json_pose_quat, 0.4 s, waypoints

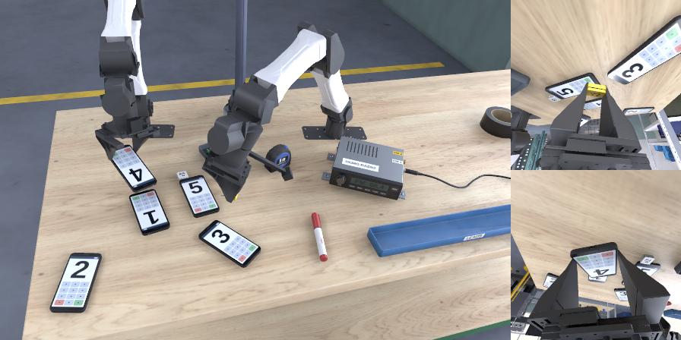R 266 -307 86, 23 3 -97, -64 76 -13, 67. L 401 -31 66, 3 -39 -92, 96 -24 13, 25. Camera 1097 -57 765, -74 8 -66, 6 100 6
{"right": {"position": [0.266, -0.307, 0.086], "rotation": [0.116, -0.348, 0.930, -0.028], "gripper": 0.067}, "left": {"position": [0.401, -0.031, 0.066], "rotation": [0.166, 0.779, 0.595, -0.111], "gripper": 0.025}}

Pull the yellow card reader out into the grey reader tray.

{"right": {"position": [0.286, -0.345, 0.075], "rotation": [0.190, -0.151, 0.970, -0.020], "gripper": 0.057}, "left": {"position": [0.299, -0.026, 0.070], "rotation": [0.185, 0.646, 0.731, -0.115], "gripper": 0.015}}
